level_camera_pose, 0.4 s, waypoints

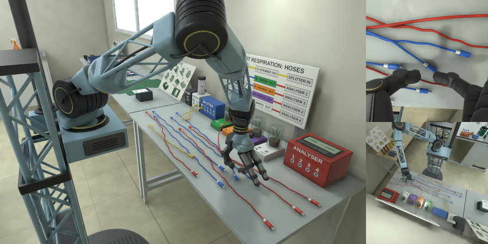R 230 617 813, -2 99 -10, 62 -7 -78, 22, tips 0 -24 158, 30 125 157, 0 22 160, -30 125 157. Base. Camera 659, 0 43 90, 100 0 0
R558654453498599490562493422022t500500500i500500500m500500500r500500500 B500500500

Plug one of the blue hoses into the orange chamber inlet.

R558654453502599490593494464023t500499500m500501500
